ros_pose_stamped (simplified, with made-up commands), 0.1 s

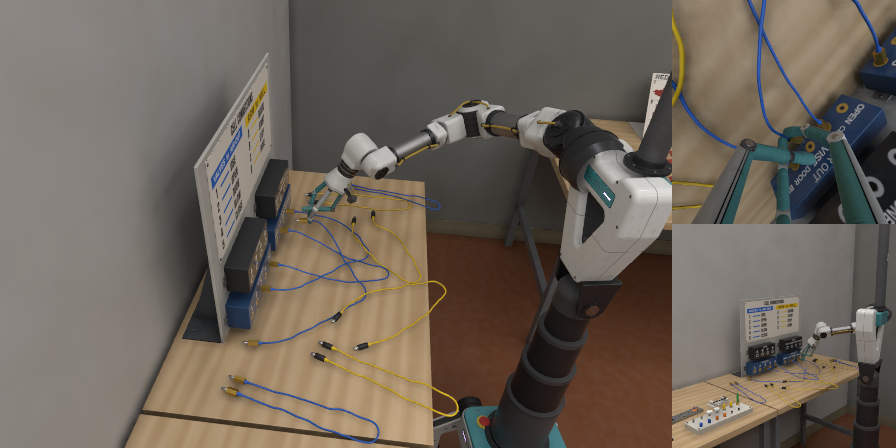R 636 -464 56, 50 -1 -87, 87 -2 50, 24, tips 0 41 169, 7 1 198, -7 2 198. Base. Camera 672 849 1052, -7 -79 -61, -100 6 3
pose: {position: {x: 0.6361, y: -0.4641, z: 0.0560}, orientation: {x: 0.692, y: 0.675, z: 0.180, w: 0.183}}
gripper: {position: 0.0236}
thumb: {thumb_x: 0.0000, thumb_y: 0.0407, thumb_z: 0.1694}
index: {index_x: 0.0067, index_y: 0.0015, index_z: 0.1984}
middle: {middle_x: -0.0067, middle_y: 0.0018, middle_z: 0.1982}
base: {forward: 0.0000, left: 0.0000, turn_left: 0.000}

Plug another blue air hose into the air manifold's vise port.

pose: {position: {x: 0.6496, y: -0.4677, z: 0.0469}, orientation: {x: 0.692, y: 0.674, z: 0.180, w: 0.185}}
gripper: {position: 0.0438}
thumb: {thumb_x: 0.0000, thumb_y: 0.0412, thumb_z: 0.1697}
index: {index_x: -0.0217, index_y: -0.0031, index_z: 0.1862}
middle: {middle_x: 0.0225, middle_y: 0.0010, middle_z: 0.1862}
base: {forward: 0.0000, left: 0.0001, turn_left: 0.000}
